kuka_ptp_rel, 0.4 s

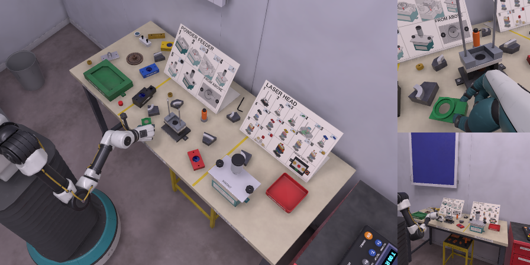R joints -4 23 110 6 -51 80, 500 -337 54, 54 43 -72, 62 -79 -1, 10, tips 15 30 124, 15 65 125, 7 44 64, -9 41 57, -21 41 52. Torso joints 390. Base. Camera -231 -1054 1503, 48 27 -84, 49 -87 0

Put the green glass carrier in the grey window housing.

PTP_REL {A1 4.68, A2 2.48, A3 10.32, A4 -5.75, A5 -18.83, A6 10.53}
GRIP(0.0)
SET_thumb({thumb_x 0.2, thumb_y 4.5, thumb_z -1.7})
SET_index({index_x 1.2, index_y -4.5, index_z -1.7})
SET_ring({ring_x -0.5, ring_y 1.1, ring_z -0.4})
SET_little({little_x -0.5, little_y 1.3, little_z -1.1})
